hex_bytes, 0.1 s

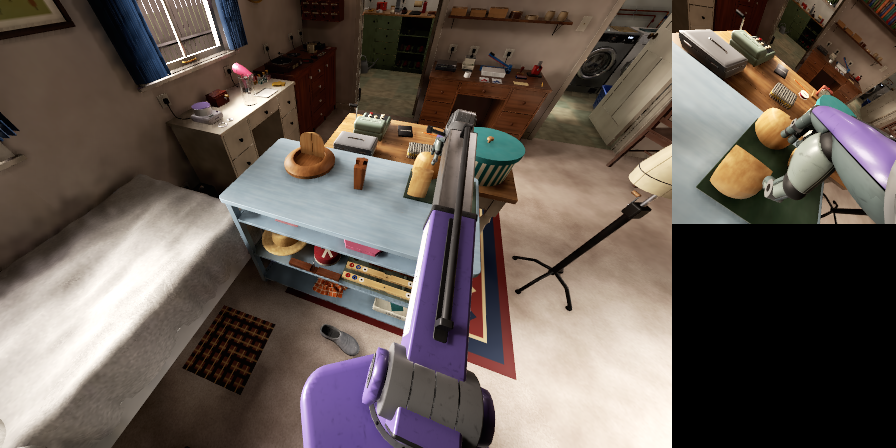R 412 557 865, -9 100 0, 30 3 95, 62, tips 15 9 122, 21 87 123, 4 86 123, -13 86 120, -28 87 105. Base. Head -12 49. Camera 754, 0 75 66, 100 0 0

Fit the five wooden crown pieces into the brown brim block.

7D07DE7F38339517F3538800800800800800800800800800800800800800800800800800800800800
